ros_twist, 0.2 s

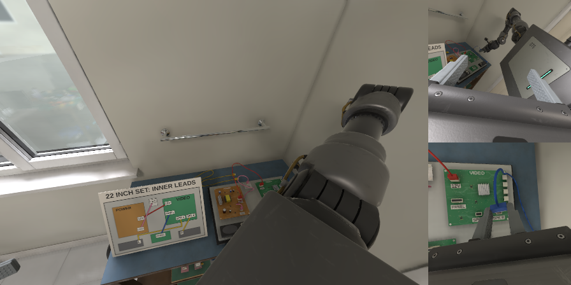R 134 -656 163, 28 -47 -83, -45 -84 32, 27. L 309 129 535, -26 -96 -7, -90 21 38, 110. Base. Head -46 38. Camera 110 -61 785, 55 -57 -61, -72 -70 0

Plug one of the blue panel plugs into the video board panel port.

right_twist: {linear: {x: 0.152, y: 0.113, z: -0.075}, angular: {x: 0.14, y: -1.04, z: -0.06}}
right_gripper: {position: 0.001}
left_twist: {linear: {x: 0.000, y: 0.000, z: 0.000}, angular: {x: 0.00, y: 0.00, z: 0.00}}
left_gripper: {position: 0.110}
cmd_vel: {linear: {x: 0.000, y: 0.000}, angular: {z: 0.00}}
head: {pan: 0.00, tilt: 0.00}
